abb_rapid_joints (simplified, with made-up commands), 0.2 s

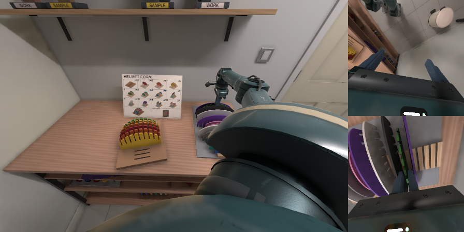R joints 62 70 -64 28 -94 82 -86, 358 -737 119, -1 -1 -100, 67 -74 0, 13. L joints 169 73 -126 119 -51 115 -131, 271 330 458, 1 0 -100, 0 100 0, 110. Torso joints 468. Base. Head -45 41. Camera 89 -60 585, 54 -54 -65, -71 -71 0
T_ROB_R: MoveAbsJ [61.9,70.1,-64.4,27.6,-94.0,81.5,-86.1], v10, fine, tool0;
T_ROB_R: g_MoveTo 12.8;
T_ROB_L: MoveAbsJ [169.2,72.6,-125.6,119.4,-50.9,114.9,-131.4], v10, fine, tool0;
T_ROB_L: g_MoveTo 110.0;
Set_torso [468.1];
Set_base [0.0,0.0,0.0];
Set_head [-44.9,40.5];

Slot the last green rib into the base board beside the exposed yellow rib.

T_ROB_R: MoveAbsJ [61.5,69.9,-64.4,27.3,-93.9,81.1,-86.3], v20, fine, tool0;
